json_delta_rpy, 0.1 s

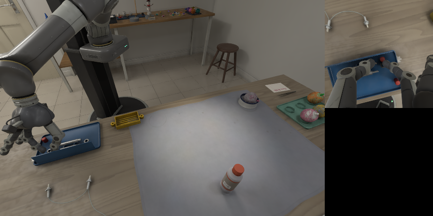R 252 -654 805, 11 -29 -95, -92 -38 1, 20, tips 0 -23 176, 30 124 157, 0 20 178, -30 123 158. Base. Camera 770 -785 1273, -27 68 -68, 94 35 -3

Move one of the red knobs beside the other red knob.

{"arm": {"position": {"x": -2.4, "y": -3.7, "z": -0.2}, "rotation": {"roll": -0.1, "pitch": -0.1, "yaw": -0.2}}}
